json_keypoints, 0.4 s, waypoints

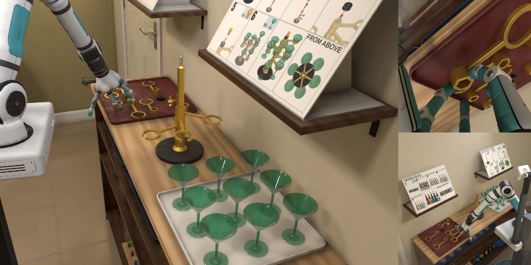R 384 437 924, 37 19 -91, 90 15 40, 126, tips 0 -123 124, 21 -7 149, 26 36 146, -26 36 147, -20 -7 148. Base. Camera 351 -1014 1587, 21 85 -49, 97 -23 4
{"arm": {"points": [338.7, 414.1, 1033.0, 317.6, 426.4, 894.7, 449.5, 448.0, 953.6], "thumb": [0.0, -123.5, 124.1], "index": [21.2, -7.1, 148.6], "middle": [26.4, 36.0, 146.4], "ring": [-26.4, 36.5, 146.8], "little": [-19.8, -7.0, 148.0]}, "base": [0.0, 0.0, 0.000]}

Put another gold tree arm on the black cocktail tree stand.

{"arm": {"points": [338.8, 414.3, 1038.2, 317.7, 426.5, 899.9, 449.5, 448.2, 958.7], "thumb": [0.0, -123.4, 124.2], "index": [3.2, -4.7, 139.5], "middle": [26.0, 35.7, 146.6], "ring": [-26.0, 36.3, 146.2], "little": [-2.4, -6.5, 139.2]}, "base": [0.0, 0.1, 0.000]}
